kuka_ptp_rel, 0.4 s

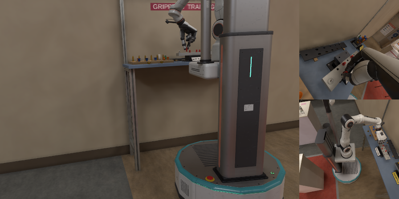R joints -29 4 116 -64 79 86, 530 102 964, 0 -2 -100, 49 -87 2, 0, tips 30 51 178, 30 78 176, 8 57 91, -14 53 83, -30 53 78. Torso joints 456. Base. Camera -1203 552 934, 97 -7 -21, -9 -100 -5

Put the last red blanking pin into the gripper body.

PTP_REL {A1 0.62, A2 1.12, A3 -0.17, A4 1.26, A5 -1.09, A6 0.02}
